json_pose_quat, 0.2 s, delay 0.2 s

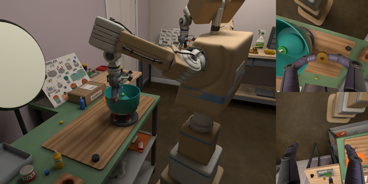R 317 -350 1156, 0 0 -100, 0 100 0, 126, tips 0 -74 146, 0 74 147. L 336 333 1070, 0 0 -100, -53 85 0, 24, tips 0 21 130, 0 -19 131. Base. Camera -222 863 1495, 56 -70 -45, -79 -62 -1
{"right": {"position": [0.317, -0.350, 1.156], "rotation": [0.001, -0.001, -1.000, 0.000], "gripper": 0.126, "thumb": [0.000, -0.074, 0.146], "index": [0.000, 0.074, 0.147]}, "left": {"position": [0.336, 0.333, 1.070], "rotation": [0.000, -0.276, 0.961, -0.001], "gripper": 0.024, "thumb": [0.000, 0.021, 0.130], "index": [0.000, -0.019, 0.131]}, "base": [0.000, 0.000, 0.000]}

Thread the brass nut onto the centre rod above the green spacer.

{"right": {"rotation": [0.001, -0.001, -1.000, -0.001]}, "left": {"position": [0.375, 0.267, 1.090], "rotation": [0.000, -0.409, 0.913, -0.002], "gripper": 0.009, "thumb": [0.000, 0.016, 0.126], "index": [0.000, -0.011, 0.126]}}
